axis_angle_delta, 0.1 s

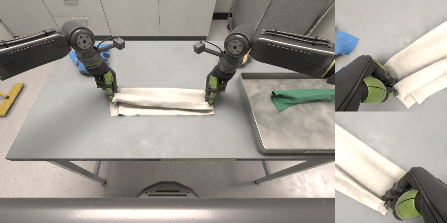R 436 -152 850, -62 11 -78, 78 0 -62, 0, tips 13 40 123, 24 47 125, 5 45 123, -10 43 56, -22 41 51. L 452 202 851, -62 -11 -78, -78 0 62, 0, tips 14 -41 126, 27 -48 125, 6 -52 127, -10 -43 56, -22 -42 51. Base. Head 0 58. Camera 92 0 1329, 53 0 -85, 0 -100 0

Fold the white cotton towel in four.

right position: 0.3 0.0 -0.6; rotation: -0.01 -1.00 0.01 4.2; thumb: 0.5 2.5 -1.2; index: -0.5 -1.4 -0.7; middle: 0.0 -0.9 -0.6; ring: 0.0 0.0 0.0; little: 0.0 0.0 0.0
left position: 0.1 0.0 -0.7; rotation: -0.01 -1.00 0.00 4.3; thumb: 0.5 -3.4 -1.5; index: -0.8 1.3 -0.6; middle: -0.2 1.6 -0.9; ring: 0.0 0.0 0.0; little: 0.0 0.0 0.0
base: 0.0 0.0 0.0
